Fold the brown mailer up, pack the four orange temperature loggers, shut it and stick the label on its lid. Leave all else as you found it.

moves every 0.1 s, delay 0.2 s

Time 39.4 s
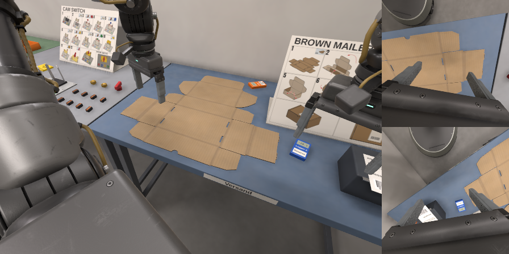C542 R566564308500600500428500570110e570475239 L466576376500600500428500570110e416495340 E545542

hold
R500498500 L500498500
R500495500e500495500 L500495500e500495500
R500489500e500489500 L500489500e500489500
R500484499e500483500 L500484499e500484501
R500479499e500480500 L500479499e500480500
R500475500e499477499 L500475499e500477499
R500472500e499476498 L500472500e501474498
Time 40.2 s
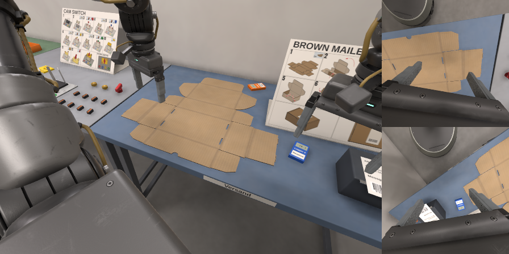C542 R566563308500600500428500570110e570474239 L466575375500600500428500570110e416493339 E545542

R500474500e499477499 L500474500e501476499
R500477499e500478500 L500477500e501478500
R501479500e500478500 L501479500e500478500
R501478500e500478500 L500478500e500477500
R500479500e500478501 L500479500e500478500
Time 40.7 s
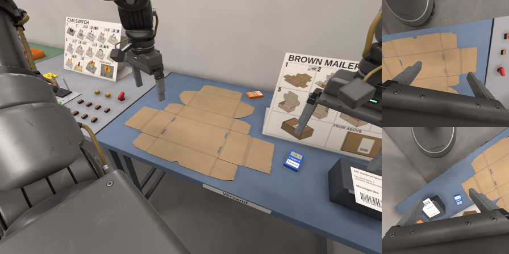C542 R566562308500600500428500570110e569475239 L466574376500600500428500570110e417494339 E545542

R499479499e500478500 L500478500e500478500
R500478499e500478500 L500477500e500478500
R500478500e500478500 L500478499e500479500
R500478500e500478500 L500478499e500479500
R500479500e501478500 L500479500e500478501
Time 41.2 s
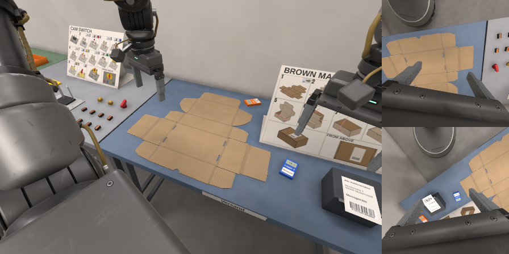C542 R566562308500600500428500570110e569475239 L466574376500600500428500570110e417494339 E545542

R500477500e500478500 L500477500e500477500
R500477500e500478500 L500477500e500478500
R500478499e500478500 L501478500e500478500
R500479499e500478500 L500478499e500478500
R501479500e500478500 L500478499e500478500
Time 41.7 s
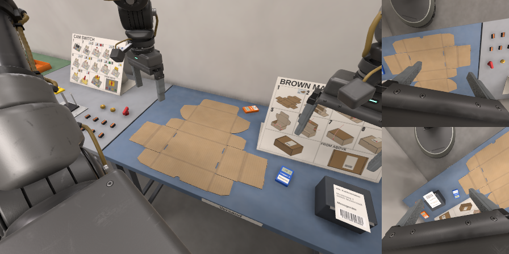C542 R566562308500600500428500570110e569473239 L466574376500600500428500570110e417492339 E545542

R501478500e500478500 L500478500e500479500
R500479500e501479500 L500479500e500479501
R500480500e501479501 L500481500e500479501
R500484499e502479502 L500484500e499481502
R500488499e501484502 L500488500e499486503
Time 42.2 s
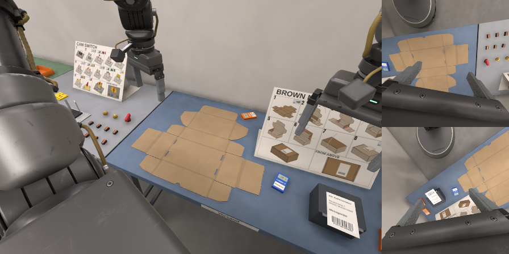C542 R566562308500600500428500570110e570474239 L466574376500600500428500570110e417493339 E545542

R500494500 L500494499
hold
hold
hold
hold
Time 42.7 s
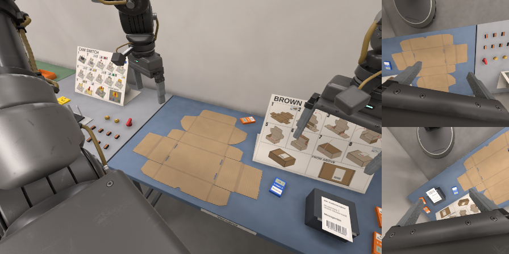C542 R566564308500600500428500570110e570475240 L466576375500600500428500570110e416495340 E545542

B499500502
B495500512
L500499500 B489500528
R497499499 L497499499 B483499545
L494499498 B479499558
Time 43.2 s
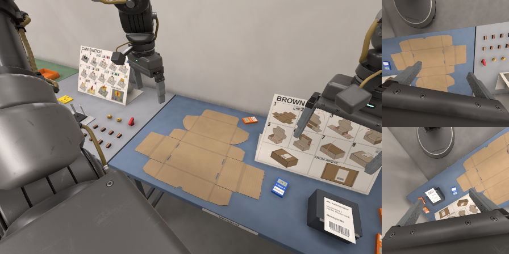C542 R566564308500600500428500570110e569475239 L466576375499600500428500570110e415495339 E545542

R494498499 B476498565
B475498566
B476499561
B479499552
B484499541
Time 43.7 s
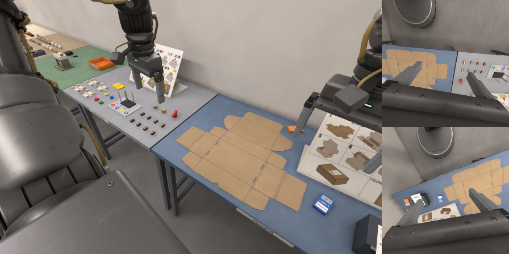C542 R566563308500600500428500570110e571475240 L466576375500600500428500570110e417495339 E545542

R503500499 B491500525
L503500501 B499500512
R505501501 L505500502 B513500516
R505502502 L504500502 B529501532
B541502550
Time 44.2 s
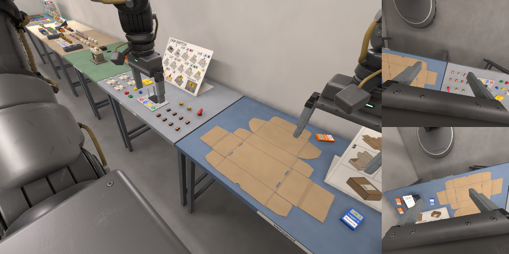C541 R566563308501600500428500570110e571475240 L467575376500600500428500570110e417495341 E545542

R501502506 B546502555
L498503504 B544502551
B533501539
B517500522
L499496493
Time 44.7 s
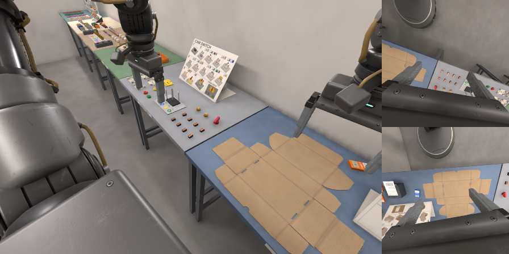C542 R566564308500600499428500570110e569475237 L466576375500600499428500570110e415495337 E545542

L500495492
R499498495
hold
hold
L500502503
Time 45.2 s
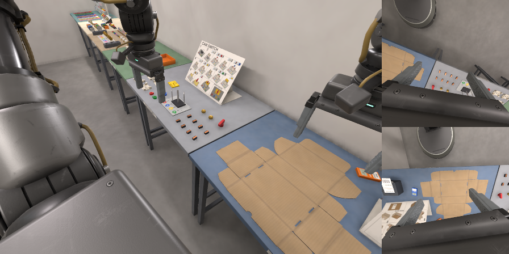C541 R566563308500600500428500570110e570475241 L467575376500600500428500570110e417495341 E545542

hold
hold
hold
hold
hold
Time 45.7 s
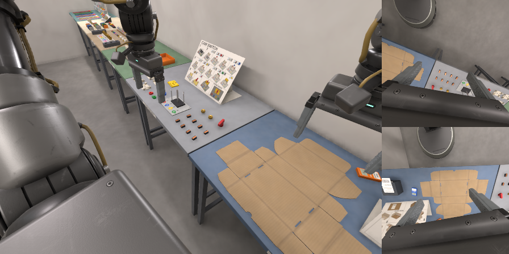C541 R566563308500600500428500570110e570475240 L466575376500600500428500570110e416495340 E545542

E488502
E462507
E428514
E398519
E380523
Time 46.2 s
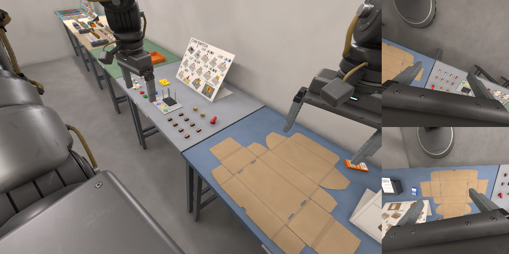C542 R559563313500600500423500563110e569475245 L454575372500600500423500563110e407494332 E541543

E379523
E395520
E428513
hold
hold
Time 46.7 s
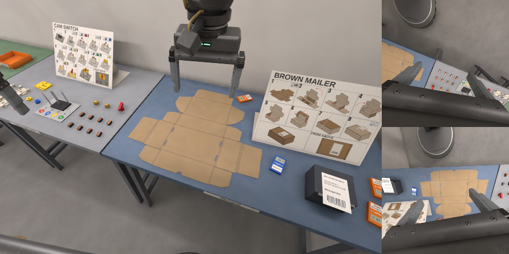C549 R499561332500600500400500506110e547472283 L379573318500600500400500506110e365492259 E505549

hold
hold
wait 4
L499503499500500499500
L498508498500500497500
L497513496500500495500
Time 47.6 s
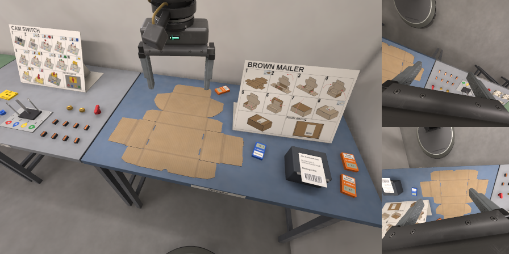C550 R493561332500600500400500500110e543472285 L374573312500600500400500501110e363492251 E502550

L497519495499501494500e489513495
L497525493499501492500e487517494
L498530492500501490500e484523493
L499535491500502489500e481530491
L501540490500502487500e480535491
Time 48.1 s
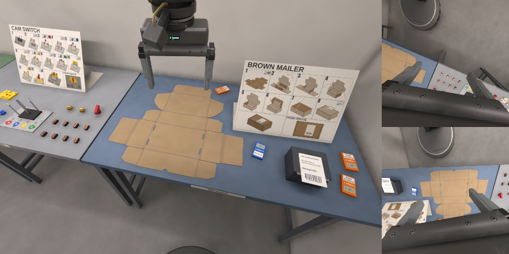C550 R493561332500600500400500500110e543472285 L373582309511599499401511501110e357501248 E502550

L504545490501502486500e479541490
L507547491502503485500e479546489
L511548494504503485500
L515548498505504486500e483556491
L519546504507504487500e487560495
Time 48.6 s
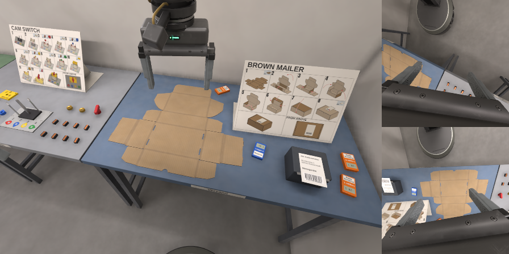C550 R493561332500600500400500500110e544472285 L375604304535594501406534506110e347522243 E502550

L523544512509505488500e492563500
L526540521510507490500
L530536527511508492500e500560516
L534530532511509494500e506554522
L541525537511512496500e511548532
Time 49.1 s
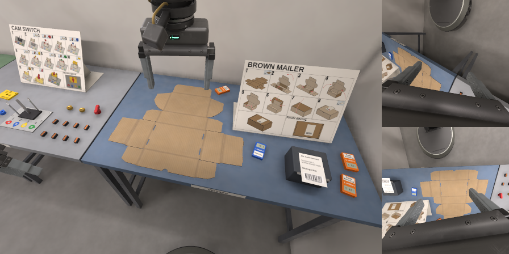C550 R493560332500600500400500500110e544472285 L386626310554584509417551521110e343553245 E502550

L548521540512515497500e516545542
L553515542512517499500e521538548
L557511541511518500500e525529552
L562506539511519501500e529521557
L565502533510521502500e532512557
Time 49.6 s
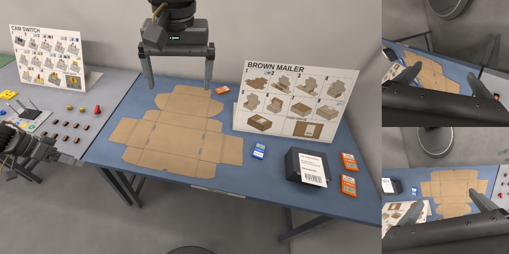C550 R493561332500600500400500500110e544472285 L408638330562578511429549551110e351575267 E502550

L565499526509522504500e535502558
L562498519508522506500e537493556
L558497512507522508500e538485553
L549497506505521509500e538478549
L540497503505520511500e537474543
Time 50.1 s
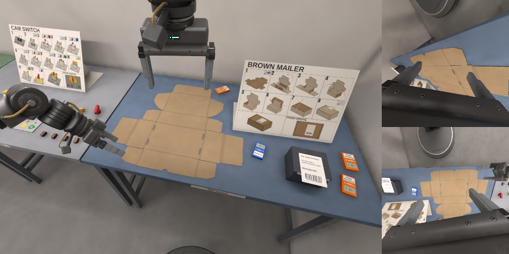C550 R493561332500600500400500500110e543472285 L440638345559581500452535581110e369575296 E502550

L531496502505519512500e537469539
L522496503505518513500e537465535
L513495505506516514500e535461530
L507494507506514515500e534464524
L501493508506512514500e530465519
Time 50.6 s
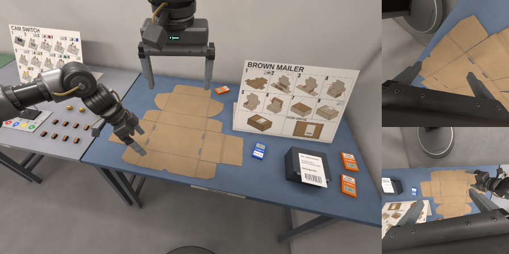C550 R493560332500600500400500500110e543472285 L457637347539592490477520595110e387559316 E502550

L497492509506511514500e529465515
L493491510506509513500e524466511
L492491511505508512500e522470508
L492491510505506510500e519475505
L492491509504505509500e515479503
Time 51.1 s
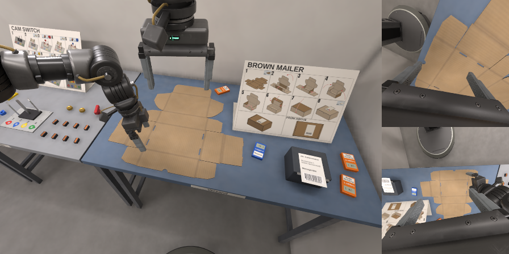C550 R493561332500600500400500500110e543473286 L456634352514599495493506600110e400543323 E502550

L493491507503503507500e512482502
L494495505502502505500
L497497503502502503500
L498499501501501502500
hold
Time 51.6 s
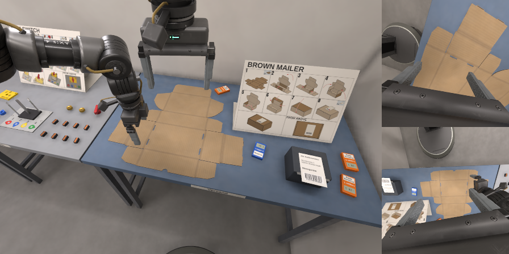C550 R493560332500600500400500500110e543472285 L453629356502600499499501600110e406535324 E502550

hold
L501500500
hold
R497508499500505500460
R492524498500514501460
R488535498500526502460
